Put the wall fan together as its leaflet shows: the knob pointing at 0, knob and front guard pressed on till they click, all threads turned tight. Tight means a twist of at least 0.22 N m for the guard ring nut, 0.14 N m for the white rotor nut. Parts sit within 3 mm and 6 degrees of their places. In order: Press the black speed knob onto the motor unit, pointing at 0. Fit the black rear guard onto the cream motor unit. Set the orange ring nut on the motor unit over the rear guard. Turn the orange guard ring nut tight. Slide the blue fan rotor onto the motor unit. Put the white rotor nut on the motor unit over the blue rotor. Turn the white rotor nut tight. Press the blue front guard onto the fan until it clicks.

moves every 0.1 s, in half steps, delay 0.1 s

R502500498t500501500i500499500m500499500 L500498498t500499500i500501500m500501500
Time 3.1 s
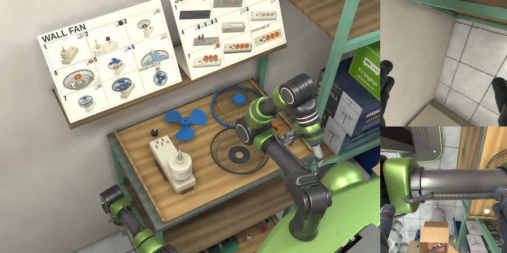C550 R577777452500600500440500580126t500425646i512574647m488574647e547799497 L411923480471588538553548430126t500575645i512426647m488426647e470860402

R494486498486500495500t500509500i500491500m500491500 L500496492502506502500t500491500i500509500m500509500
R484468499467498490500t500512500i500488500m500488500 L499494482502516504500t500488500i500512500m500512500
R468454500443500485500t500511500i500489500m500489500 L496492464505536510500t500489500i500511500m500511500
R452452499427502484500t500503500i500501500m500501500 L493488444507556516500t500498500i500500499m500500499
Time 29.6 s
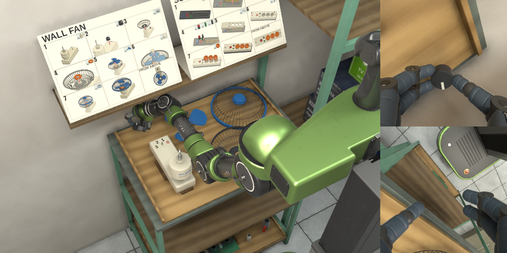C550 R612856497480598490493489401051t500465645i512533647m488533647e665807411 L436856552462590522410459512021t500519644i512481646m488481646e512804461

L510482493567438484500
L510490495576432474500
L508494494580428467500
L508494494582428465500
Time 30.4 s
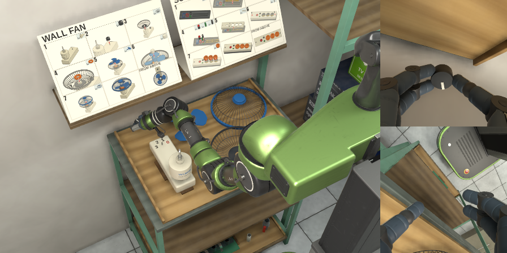C550 R612856497480598490493489401051t500465645i512533647m488533647e665807411 L439851551451568555432510427021t500519644i512481646m488481646e516809455

L512494497573432456500
L512494497569436456500
L514494497565438454500
L514492495563438453500
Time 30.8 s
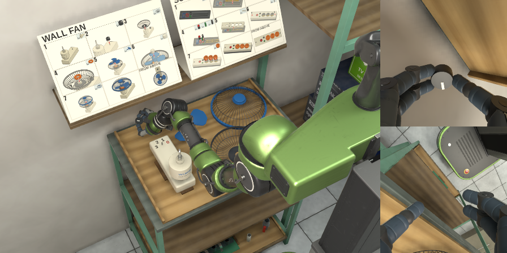C550 R612856497480598490493489401051t500465645i512533647m488533647e665807411 L441850551444557560468553421021t500519644i512481646m488481646e516810454

L514494495561438453500
L514494493559438453500
L517496491557440451500
L517494489555440449500
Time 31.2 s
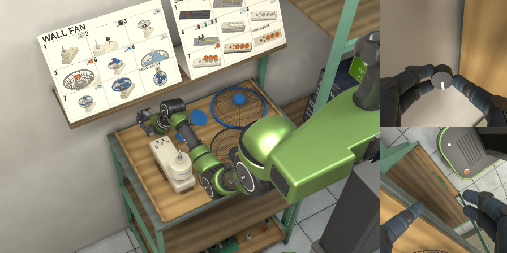C550 R612856497480598490493489401051t500465645i512533647m488533647e665807411 L443849550435551557519583448021t500519644i512481646m488481646e516812451

L519494485553438447500
L519494483549438447500
L521496481545438446500
L521496481543438446500
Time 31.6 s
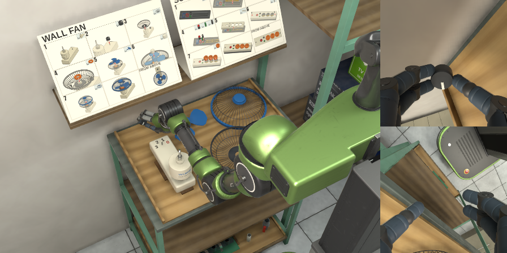C550 R612856497480598490493489401051t500465645i512533647m488533647e665807411 L446849549432553550553583484021t500519644i512481646m488481646e516813448

L521498479539436444500
L521498477535436444500
L519496475531436444500
L522494473529436444500
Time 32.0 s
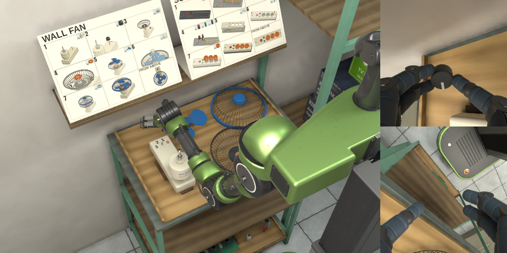C550 R612856497480598490493489401051t500465645i512533647m488533647e665807411 L450849545435566537576556533021t500519644i512481646m488481646e517815445

L522494473525434443500
L522494471521432443500
L520494473517430443500
L520494473515430443500t500490497i500511496m500511496
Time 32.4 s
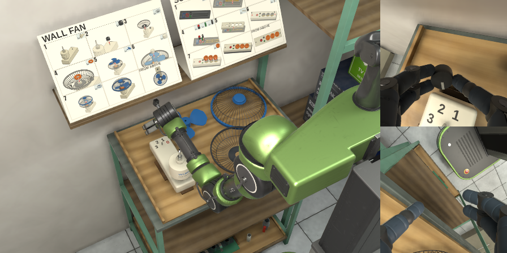C550 R612856497480598490493489401051t500465645i512533647m488533647e665807411 L454848540448581525569523568021t500519644i512481646m488481646e517816443

L522492473513430443500
L522492471509428442500
L522494469505428442500
L520494469503428444500
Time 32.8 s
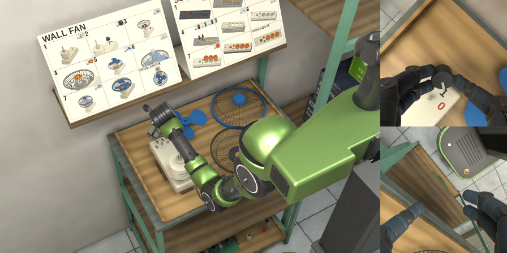C550 R612856497480598490493489401051t500465645i512533647m488533647e665807411 L457848536467593516543500590021t500520645i512481646m488481646e516816442

L520494469501428446500
L520496471497432448500
L517504477496442458500
L513508483496456468500
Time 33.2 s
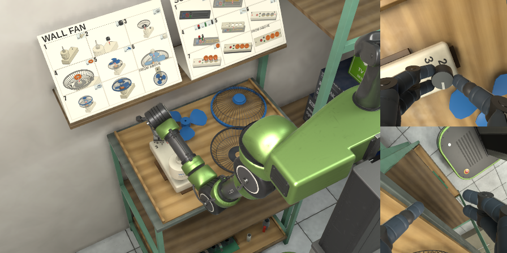C550 R612856497480598490493489401051t500465645i512533647m488533647e665807411 L461847530498600508494491599021t500520645i512481646m488481646e514816441

L509514488497474482500
L504512492499488490500
L502510496
L500504498500498500500
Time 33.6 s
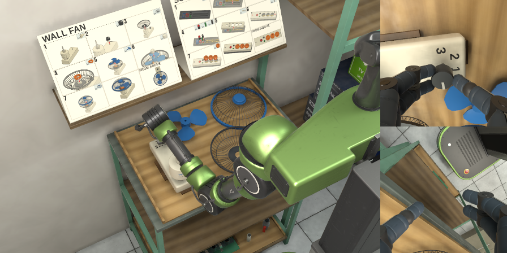C550 R611856497480598490493489401051t500465645i512533647m488533647e665807411 L463849528511599507474496596021t500520645i512481646m488481646e514816441

hold
hold
hold
hold
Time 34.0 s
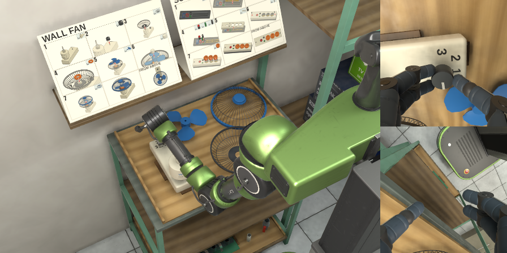C550 R612856497480598490493489401051t500465645i512533647m488533647e665807411 L463850528511599507472496596021t500520645i512481646m488481646e514816441

L500500502
L500504502498500500500
L500508502
L500510500
L502512500
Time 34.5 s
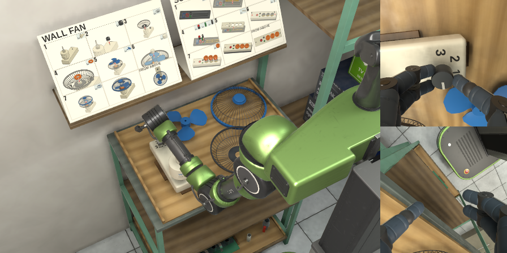C550 R612856497480598490493489401051t500465645i512533647m488533647e665807411 L463851528511599507472497596021t500520645i512481646m488481646e513815441

L502512498
L502514498
L500514498
L502514498
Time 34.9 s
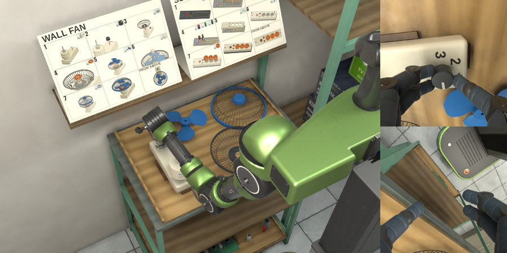C550 R611856497480598490493489401051t500465645i512533647m488533647e665807411 L463853529511599506472497596021t500520645i512481646m488481646e514816441

L502514498
L502512498
L502498498
hold
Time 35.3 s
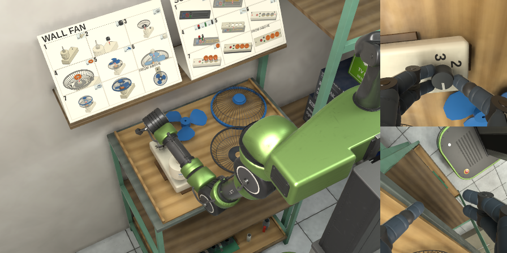C550 R612856497480598490493489401051t500465645i512533647m488533647e665807411 L463855528511599507472497596021t500520645i512482646m488482646e514816441

hold
Lt500488496i500509497m500509497
hold
hold
Lt500484494i500512496m500512496
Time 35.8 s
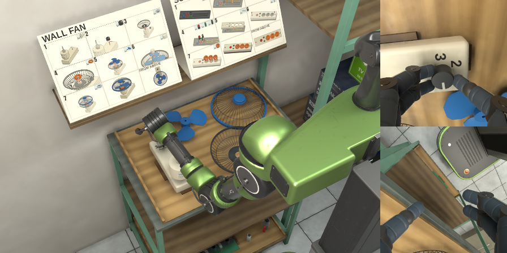C550 R611856497480598490493489401051t500465645i512533647m488533647e665807411 L463855528511599506472497596021t500520645i512481646m488482646e514816441

L502502500t500472486i500522491m500522491
L502508500t500463478i500530486m500530486
L502514500
L502520498i500531485m500530485
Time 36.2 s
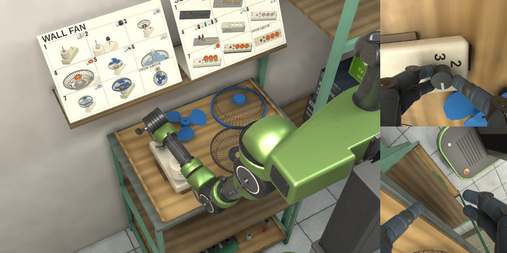C550 R611856497480598490493489401051t500465645i512533647m488533647e665807411 L463855529511599506472497596019t500518644i512481645m488482646e514816441

L502526498t500466480
L502534498
L502538498t500465479i500531486m500530486
L502538498
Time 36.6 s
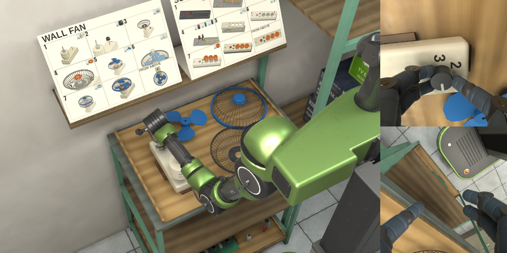C550 R612856496480598490493489401051t500465645i512533647m488533647e665807411 L463856529511599507472496596019t500517643i512481645m488482645e514815441

hold
hold
L502524496
L502514496
L502502496
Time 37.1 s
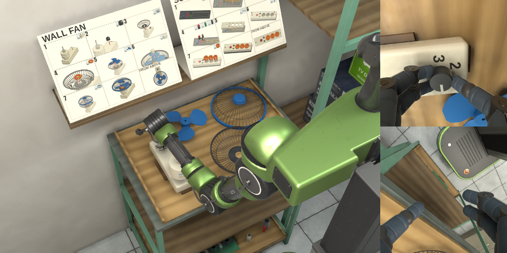C550 R612856496480598490493489401051t500465645i512533647m488533647e665807411 L463856529510599507472496596018t500517643i512481644m488482646e514815441

L502494496
L502492496
hold
hold
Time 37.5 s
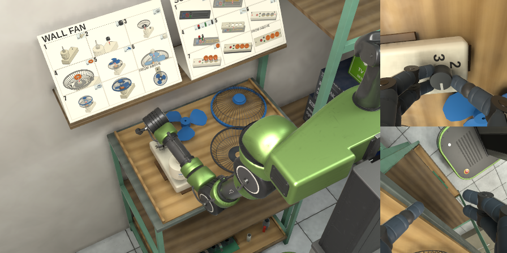C550 R611856497480598490493489401051t500465645i512533647m488533647e665807411 L463855529511599506472497596019t500517643i512480645m488481646e514816441

L502496496
L502496496
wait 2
R490500499506498502500t500508500i500491500m500491500 L502498496
R476500501512492505500t500512500i500487500m500487500 L502500496t500473486i500524490m500523490
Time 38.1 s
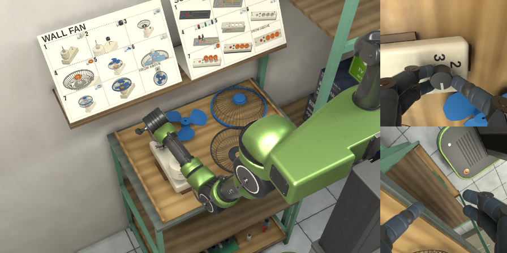C550 R611856497480598490493489401051t500465645i512533647m488533647e665807411 L463855529511599506472497596019t500517643i512481645m488482646e514816441

R452500503522484507500t500512500 Lt500490497i500509498m500508498
R432498506533474510500t500505499i500495499m500495499 Lt500501500i500499500m500499500
R409496507545464515500t500518493i500486495m500486495 L502494498t500502500i500498500m500498500
R398494504553452515500t500505499i500495499m500495499 L502486498t500502499i500496500m500497499
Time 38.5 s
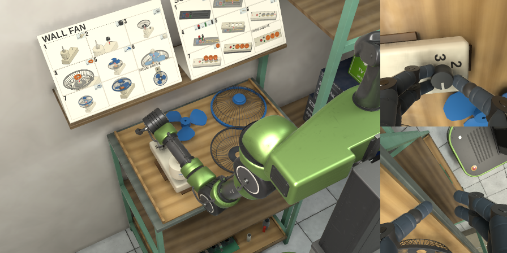C550 R603856498477597502503503400027t500477645i512521647m488521647e675806417 L463855529511599506472497596023t500520644i512480646m488481647e514816441

R388492498561442514500t500514496i500489497m500489497 L506474498t500502499i500496500m500496499
R386490492569434512500t500493503i500505502m500505502 L514466497500502502500t500506500i500494500m500493500
R389488482572432508500t500493503 L536470496498504504500t500507502i500495501
R397490476570436504500 L561480491496506508500t500507502i500495501m500494501
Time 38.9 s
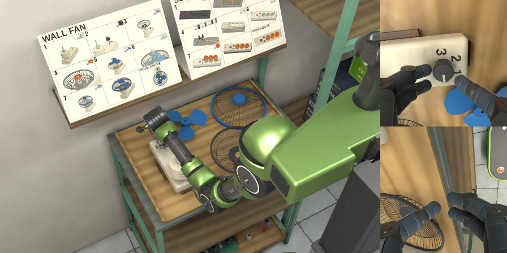C550 R584855499465590527534539415012t500485643i512515645m488515645e689806437 L465851528511599506473497596032t500524644i512475646m488476646e514816441

R419490477558450501500 L587492487493506512500t500509502i500492501m500492501
R443494483544464501500 L605500478493508516500
R471496488524480501500 L614506468493508516500t500505500m500495500
R488498493 L615508458493510516500
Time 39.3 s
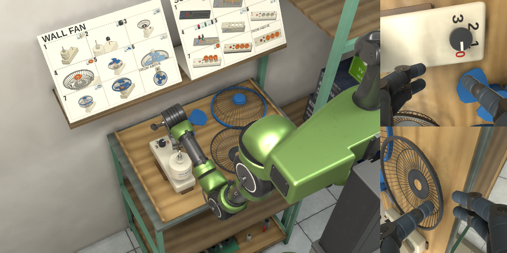C550 R571853497455579542554561442023t500479646i512519646m488519646e690808452 L477850527505600503476499597047t500533646i512468647m488469647e521819437

L603510448493510514500
L592510437495510514500m500499500
L578512424495510512500
L569512416495510512500
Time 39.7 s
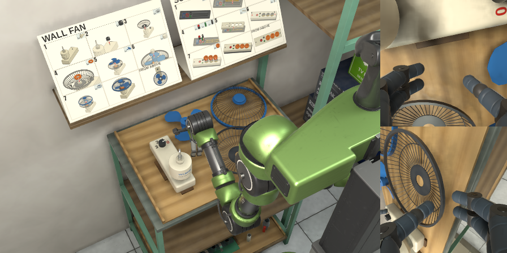C550 R569853496453577543556564447023t500479646i512519646m488519646e689809453 L497852517494600499482500598051t500535645i512466647m488466647e531823426

L557510407495512510500
L548508403496514508500
R500498498502500500500 L540508398496518506500
L534510396496522506500
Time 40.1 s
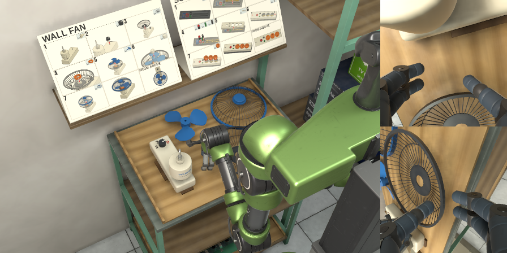C550 R569853496453577543556564447023t500479646i512519646m488519646e689809453 L506854501488599497490501599051t500535645i512466647m488466647e538825409

L530510388496524506500
L527510377496524506500
L528508363494522506500
L526508355492522506500
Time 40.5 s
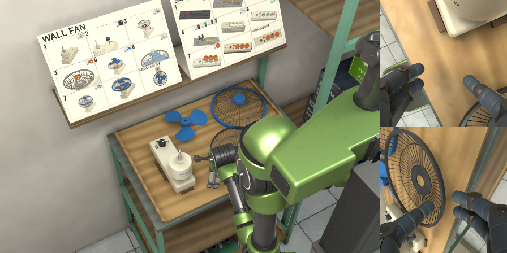C550 R569853496453577544556564448023t500479646i512519646m488519646e689809453 L511855482484599497504504600051t500535645i512466647m488466647e545823389

L526506353492520506500
L526504361492516504500
L522502389492512504500
L517502421494508502500
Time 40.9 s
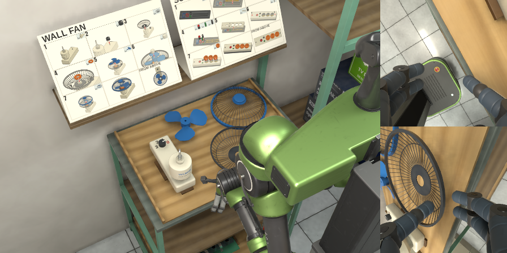C550 R569853496453576544556564448023t500479646i512519646m488519646e689809453 L516856457480598495515508599051t500535645i512466647m488466647e556813366

L508500458
L503502482498502500500
hold
hold
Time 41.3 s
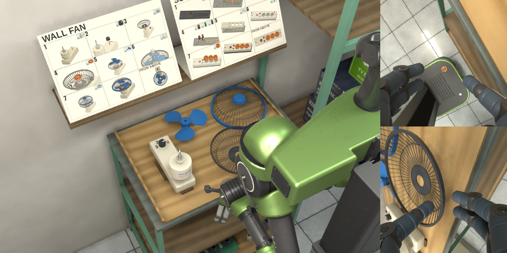C550 R569853496453576544556564448023t500479646i512519646m488519646e689809453 L518856449480598494518510598051t500535645i512466647m488466647e562806358

hold
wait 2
L498500500
hold
hold
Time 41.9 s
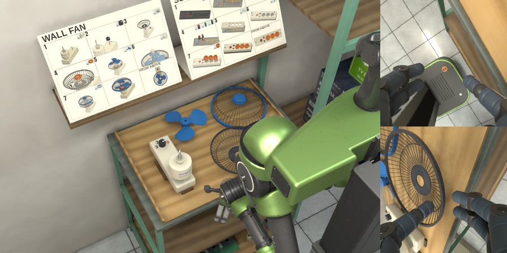C550 R569853496453576544556564448023t500479646i512519646m488519646e689809453 L518857449480598493518510598051t500535645i512466647m488466647e562807358

hold
R494508504
R489516509
R481528517
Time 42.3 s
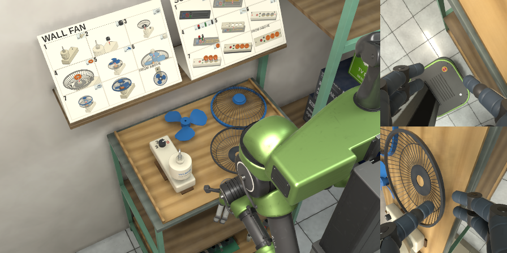C550 R569854496453576544556564448023t500479646i512519646m488519646e689809453 L517857449480598493518510598051t500535645i512466647m488466647e562807358

R477534521
R475536523
R477532521
R483524515
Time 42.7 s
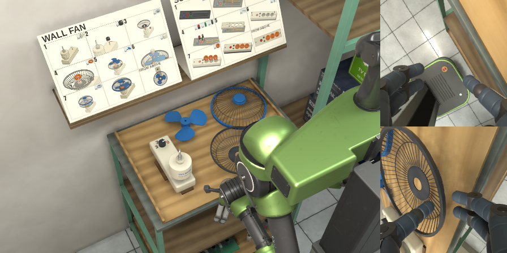C550 R565859500453576544556564448023t500479646i512519646m488519646e684811450 L517857449480598493518510598051t500535645i512466647m488466647e562807358

R489518509
hold
R498504502
hold
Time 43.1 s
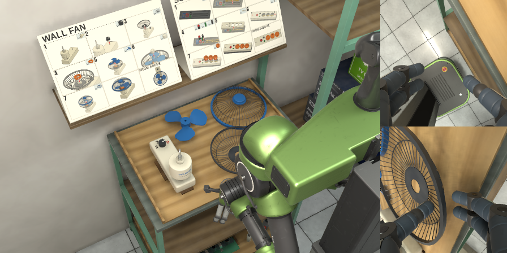C550 R563862502453577544556564448023t500479646i512519646m488519646e681813449 L517857449480598493518510598051t500535645i512466647m488466647e562807358

Rt500504500i500497500m500497500
Rt500505500i500496500m500496500
Rt500505500
Rt500505500i500496500m500496500
Rt500505500i500496500m500496500
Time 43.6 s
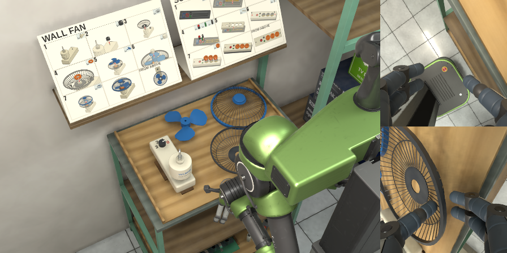C550 R563862502453576544556564448015t500484646i512516646m488516646e681813449 L517857449480598493518510598051t500535645i512466647m488466647e562807358

Rt500505500i500496500m500496500
Rt500505500i500496500m500496500
Rt500505500i500496500m500496500
Rt500505500i500496500m500496500
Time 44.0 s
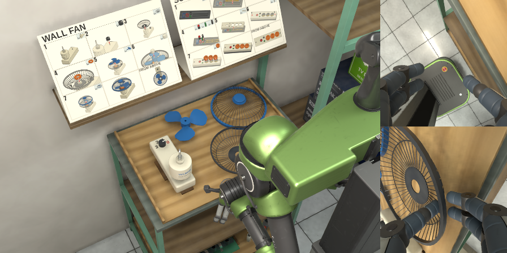C550 R563862502453576544556564448005t500489646i512512646m488512646e681813449 L517857449480598493518510598051t500535645i512466647m488466647e562807358

Rt500505500i500496500m500496500
Rt500500499i500496500m500496500
Ri500498500m500496500
Rt500508496i500496498m500496498
Rt500522488i500486493m500487493
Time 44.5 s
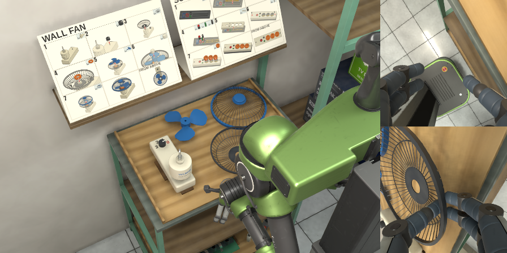C550 R563862502453577544556564448000t500492646i512508647m488508647e681813449 L517857449480598493518510598051t500535645i512466647m488466647e562807358

Rt500533479i500477487m500478487
Rt500533477i500474485m500475485
hold
Ri500473484m500474485
R498498500500500500500t500530478
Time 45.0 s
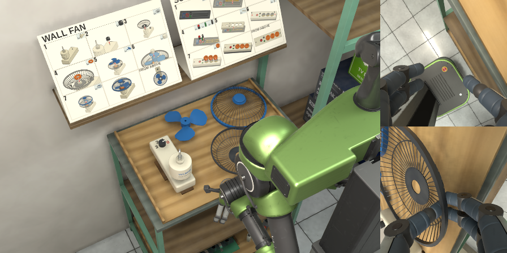C550 R563863502453577544556564448000t500496644i512507646m488506646e681813449 L517857449480598493518510598051t500535645i512466647m488466647e562807358

hold
hold
hold
R500490500
R500480502
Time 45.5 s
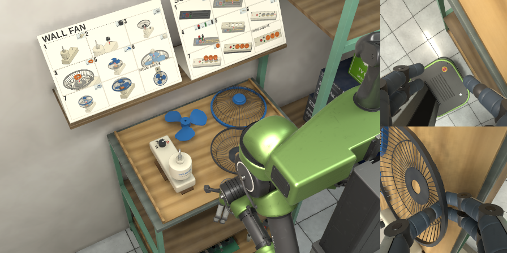C550 R563862502453577544556564448000t500496644i512507646m488506646e681813449 L517857449480598493518510598051t500535645i512466647m488466647e562807358

R496462500500500502500
R486444499498500504500
R464422492496498508500
R443406487495498514500
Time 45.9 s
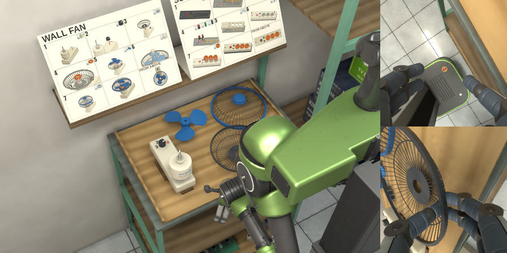C550 R562857502453577543556564447000t500496644i512507646m488506646e681813448 L517857449480598493518510598051t500535645i512466647m488466647e562807358

R421396477493496518500
R408390471491494520500
R404388466489490517500
R406388465489488515500
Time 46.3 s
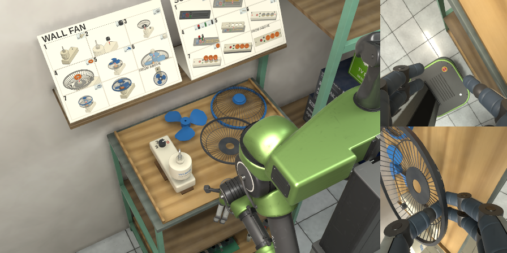C550 R550840499446574539551566445000t500496644i512507646m488506646e674817453 L517857449480598493518510598051t500535645i512466647m488466647e562807358

R412398465493488512500
R420408465498486508500t500530479m500474484 L500500500
R428422468500486504500
R434434470502484502500
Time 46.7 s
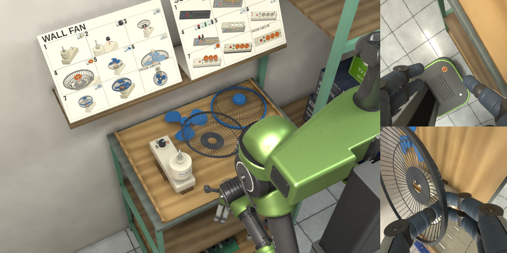C550 R534823492438572531550567446000t500496644i512507646m488506646e658822457 L517857449480598493518510598051t500535645i512466647m488466647e562807358

R438444470506484498500
R438452470508482494500
R438458470513480491500
R436464470513478487500
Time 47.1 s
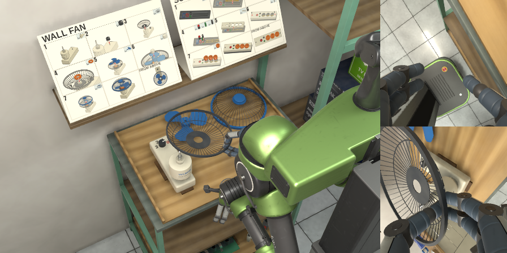C550 R523812487436572527556568452000t500496644i512507646m488506645e644825459 L517857449480598493518510598051t500535645i512466647m488466647e562807358

R440474471515478485500
R447480473513480487500
R463492480511486491500
R479498487506492494500
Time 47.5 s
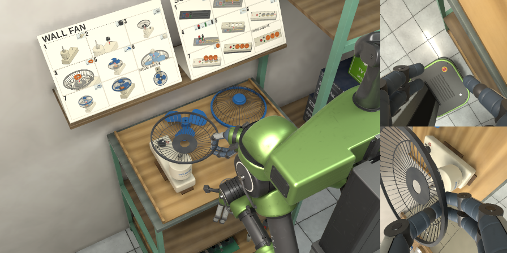C550 R512808482439575525567565465000t500496644i512507646m488506645e629825459 L517857449480598493518510598051t500535645i512466647m488466647e562807358

hold
R498498498500498500500
Rt500529480i500473483
R502498500
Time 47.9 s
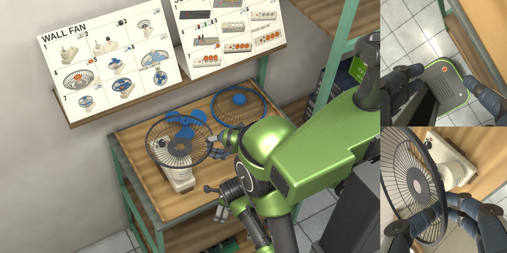C550 R509808481441577525570564470000t500496644i512507646m488506645e625824459 L517857449480598493518510598051t500535645i512466647m488466647e562807358

hold
hold
hold
R504498498
hold
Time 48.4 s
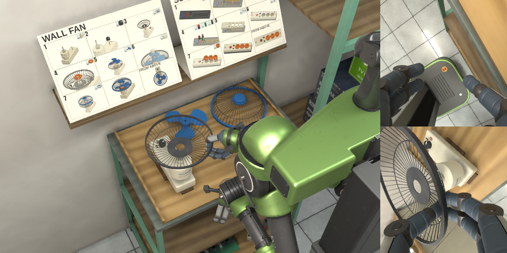C550 R509808481441577524570564469000t500496644i512507645m488506645e625824459 L517857449480598493518510598051t500535645i512466647m488466647e562807358

hold
hold
R502504500502500502500
R502514500502500504500
R502532500502500506500
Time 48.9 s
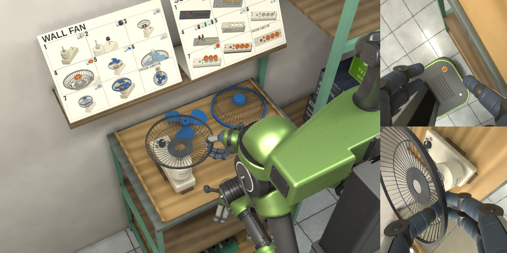C550 R509808481441577525570564470000t500496644i512507645m488506645e626824459 L517857449480598493518510598051t500535645i512466647m488466647e562807358

R502550500
R502566500
R502570500
R502564500
